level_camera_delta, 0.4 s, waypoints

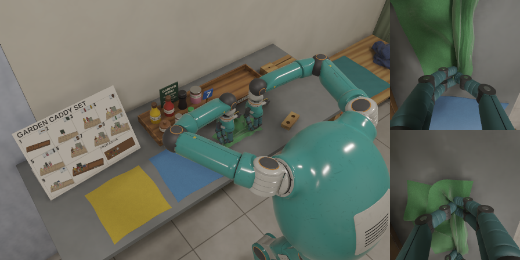R 250 1229 1131, -1 100 -1, 58 0 -81, 0, tips 0 -5 146, 12 5 147, -12 5 146. L 124 1228 1046, 0 100 1, 57 1 -82, 0, tips 0 6 145, 12 -3 148, -12 -3 146. Base. Camera 2074, 0 74 67, 100 0 0

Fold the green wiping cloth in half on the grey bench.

R516500479501501499500t500531479i500475486m500476486 L514500478499500500500t500469479i500527484m500522487 B500500500
